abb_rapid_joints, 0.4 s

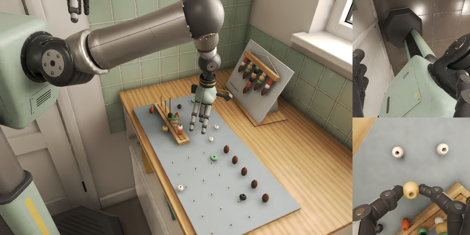R joints -25 117 -3 108 -56 14 -62, 400 -528 73, -3 -1 -100, -100 2 3, 19, tips 0 -20 144, 23 88 140, 0 17 146, -23 90 139. L joints 162 -11 -95 82 -65 85 -127, 226 -169 481, -22 3 -98, -82 -55 17, 126, tips 0 76 145, 23 -74 147, 0 -74 147, -23 -74 147. Torso joints 754. Camera -411 -705 728, 73 27 -63, 35 -94 1
T_ROB_R: MoveAbsJ [-24.8,116.5,-3.4,107.7,-55.8,14.5,-62.1], vmax, fine, tool0;
T_ROB_R: g_MoveTo 19.0;
T_ROB_R: Set_thumb [0.0,-19.5,144.2];
T_ROB_R: Set_index [23.0,88.4,140.2];
T_ROB_R: Set_middle [0.0,17.2,146.0];
T_ROB_R: Set_ring [-23.0,89.7,139.4];
T_ROB_L: MoveAbsJ [161.8,-11.5,-94.9,81.9,-65.2,84.6,-126.6], vmax, fine, tool0;
T_ROB_L: g_MoveTo 126.1;
T_ROB_L: Set_thumb [0.0,75.7,144.9];
T_ROB_L: Set_index [23.0,-74.1,146.5];
T_ROB_L: Set_middle [0.0,-74.1,146.5];
T_ROB_L: Set_ring [-23.0,-74.1,146.5];
Set_torso [754.0];

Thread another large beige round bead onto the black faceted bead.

T_ROB_R: MoveAbsJ [-15.4,117.4,0.0,117.0,-64.0,16.9,-36.9], vmax, fine, tool0;
T_ROB_R: g_MoveTo 4.4;
T_ROB_R: Set_thumb [0.0,-12.4,142.0];
T_ROB_R: Set_index [23.0,85.3,142.0];
T_ROB_R: Set_middle [0.0,6.8,142.4];
T_ROB_R: Set_ring [-23.0,85.8,141.9];
